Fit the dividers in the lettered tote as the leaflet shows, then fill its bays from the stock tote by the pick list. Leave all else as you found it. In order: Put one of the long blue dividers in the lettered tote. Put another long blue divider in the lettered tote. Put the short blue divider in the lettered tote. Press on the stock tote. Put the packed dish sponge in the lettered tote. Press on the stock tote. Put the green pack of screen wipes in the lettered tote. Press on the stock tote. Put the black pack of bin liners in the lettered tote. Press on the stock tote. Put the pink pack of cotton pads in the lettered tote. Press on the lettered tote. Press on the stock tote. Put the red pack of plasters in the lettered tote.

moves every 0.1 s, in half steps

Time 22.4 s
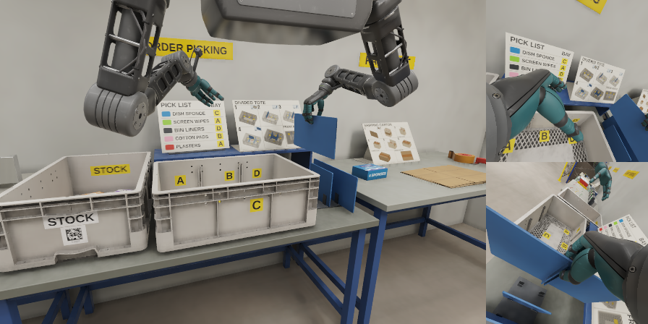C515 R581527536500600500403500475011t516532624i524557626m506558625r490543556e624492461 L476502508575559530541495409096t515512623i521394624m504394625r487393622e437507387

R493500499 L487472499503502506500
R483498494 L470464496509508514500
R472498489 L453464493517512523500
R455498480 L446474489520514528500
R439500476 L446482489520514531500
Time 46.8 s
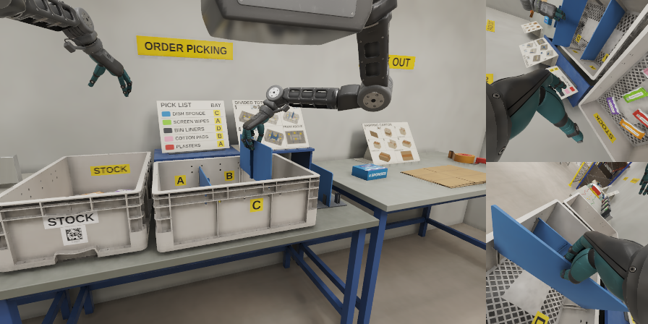C515 R513550502498600507407501462005t515535624i522551624m506559625r490543555e612496467 L379493491458577548411474463096t515512623i521394624m504394625r487393622e386451373

R500508500
R500524500503500500500e494510489
R499546499
R499562499
R499574501
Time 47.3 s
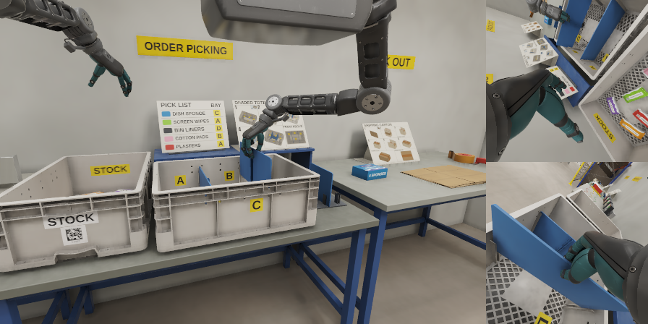C515 R513558502498600508407501462005t515535624i522551624m506559625r490543555e610498464 L379493491458577548411474463096t515512623i521394624m504394625r487393622e386451373

R500576500
R499578499
R500576500
R500568500
R499556499
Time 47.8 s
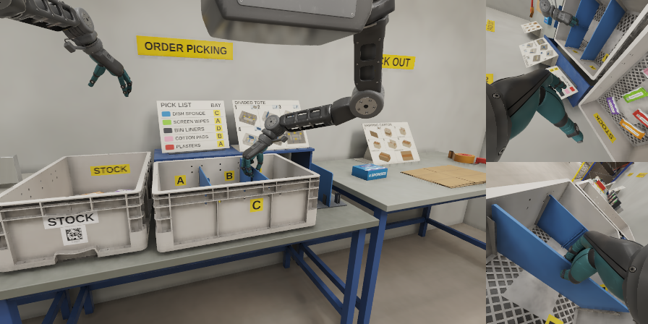C515 R513579502499600508407502462005t515534624i522551624m506559625r490543555e604502462 L379493491458577548411474463096t515512623i521394624m504394625r487393622e386451373

R497540500
R497526500t498509497i500497499m500493497
R499512501t499503499i500499500m500498499
R500506497t500499500i500502500m500501500
Rt500498500i500504500m500504500
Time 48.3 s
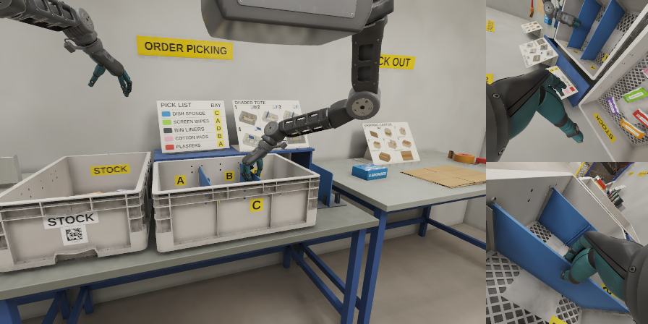C515 R512585502498600508407501462008t514532624i522551624m506559625r490543555e601503462 L379493491458577548411474463096t515512623i521394624m504394625r487393622e386451373

Rt500496500i500506500m500506500
Rt500490500i501515501m500511500r500498504
Rt501491500i501514501m500508500r500497506
Rt501496500m500504500r500498508
Ri500504501
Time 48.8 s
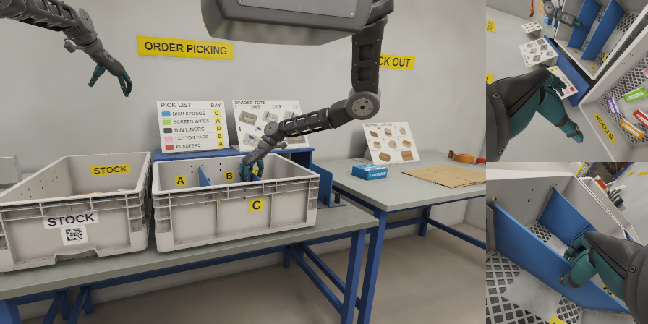C515 R512585502498600508407502462030t515523624i523568625m506570625r490540563e601503462 L379493491458577548411474463096t515512623i521394624m504394625r487393622e386451373

Ri500502501r500500504
hold
Rr500500502
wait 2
R500486500
R501468501501502501500
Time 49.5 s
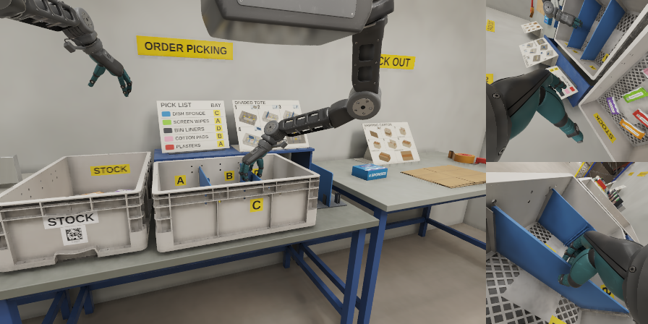C515 R512583502498600508407501462030t515524624i523569626m506569625r490540566e602503462 L379493491458577548411474463096t515512623i521394624m504394625r487393622e386451373

R508440503504502504500
R516418504509500508500
R530408510517500517500
R544412513524502521500
R561422518528502523500
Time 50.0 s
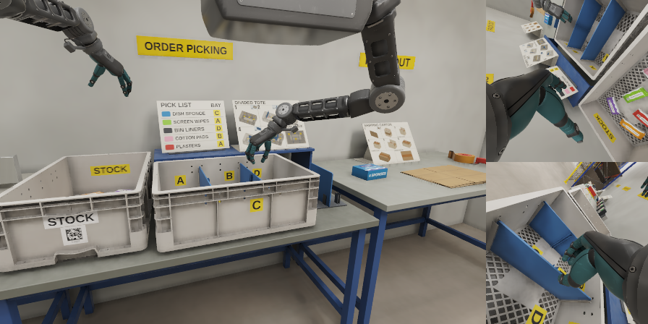C515 R519562504486597522407495464030t515524624i523569626m506569625r490540566e618497459 L379493491458577548411475463096t515512623i521394624m504394625r487393622e386451373

R572434527531502520500
R585452534535504515500
R593468537535506510500e581436467
R598484541533506504500e568436474
R598492544527506499500e557438486
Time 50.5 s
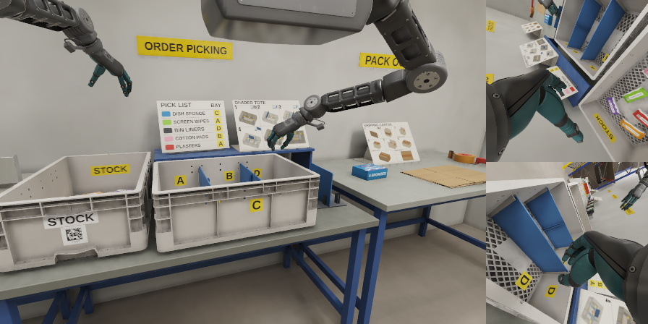C515 R540552514479585548406496466030t515524624i523569626m506569625r490540566e640481451 L379493491458577548411475463096t515512623i521394624m504394625r487393622e386451373

R599498545517508491500
R599500545507508487500i500499500
R599500548499508484500t500505499i500497499m500498499r500500499
R598502549489508483500t500503500i500497500m500497500r501500500
R595506549477506483500t500505499i500497499m500498499r500500499
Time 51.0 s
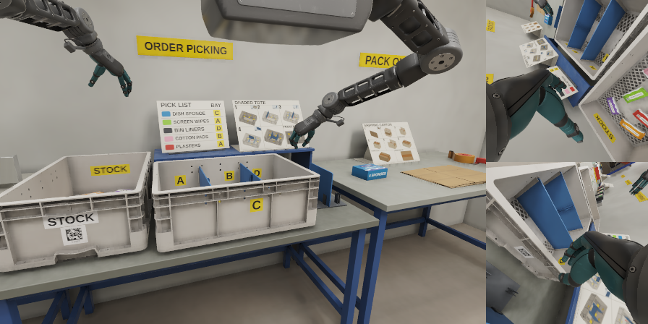C515 R569552527493586551404509473025t515527624i523566625m506567625r490540566e649467454 L379493491458577548411474463096t515512623i521394624m504394625r487393622e386451373

R592510549469506486500t501509498i500495499m500496499r500500497
R588518548465506490500t500501500i500499500m500499500r499500500
R582528542462506493500t500504499i500498500m500498500r500500499
R571542537462504496500t499495502i500503501m500501501r500500502
R559554534462504499500
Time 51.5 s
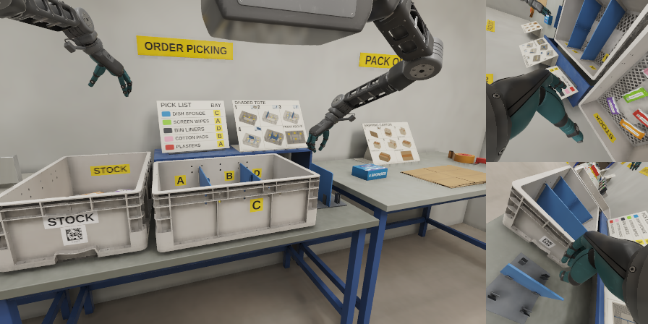C515 R590560537500598520404506473020t515530624i523565625m506565625r490540565e643471462 L379493491458577548411474463096t515512623i521394624m504394625r487393622e386451373

R544566527463504500500
R530570518469502500500
R514560508480502500500
R506544503490500499500
R504524499
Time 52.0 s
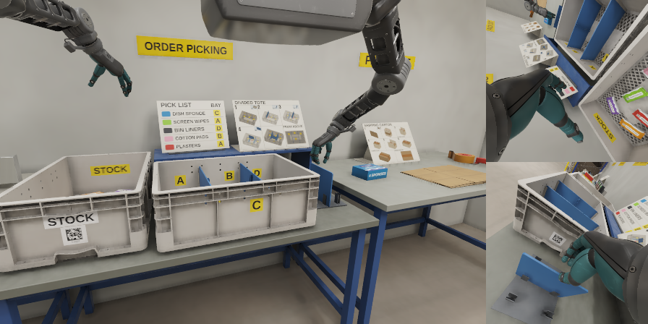C515 R595575540499600500404499474024t515527625i523566626m506566625r490540566e627482473 L379493491458577548411474463096t515512623i521394624m504394625r487393622e386451373

R501508501
hold
hold
R501512501500502500500
R506528503
R506548503
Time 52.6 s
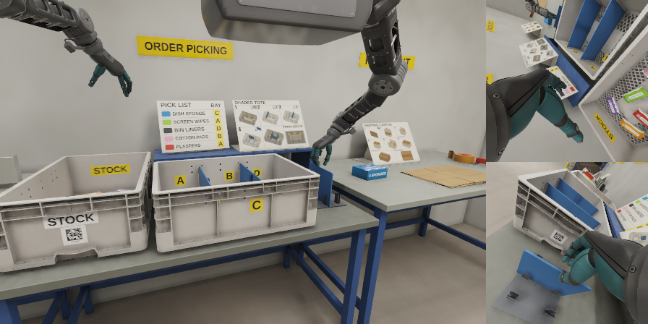C515 R596578540500600500403500475024t515527625i523566626m506566625r490540566e624484475 L379493491458577548411474463096t515512623i521394624m504394625r487393622e386451373

R504560501
R500554500499500499500
R499538499
R500518500
hold
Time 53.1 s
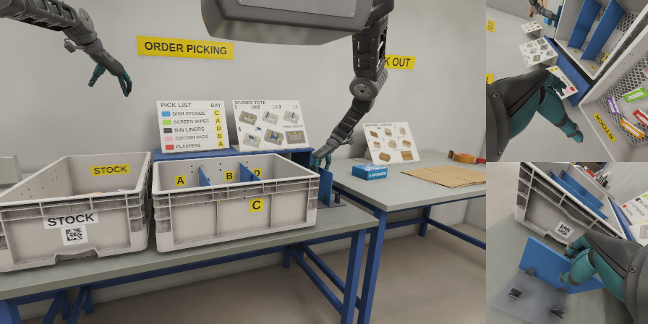C515 R596589540500600499403500475024t515527625i523566626m506566625r490540566e612487481 L379493491458577548411474463096t515512623i521394624m504394625r487393622e386451373

R501500501
Rt500507500i500494500m500496500
hold
Rt500507500i500494500m500495500
Rt500506499i500494499m500495500
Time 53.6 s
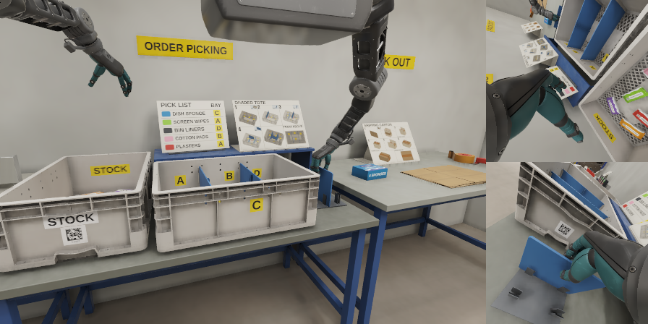C515 R596589540500600500403500475014t515533625i524561626m506562625r490540566e612487481 L379493491458577548411474463096t515512623i521394624m504394625r487393622e386451373

Rt500505500i500494500
Rt500505500i500495500m500495500
Rt500504500i500495500m500495500
Rt500500499i500499499m500495500
Rt500502499i500498499m501500500
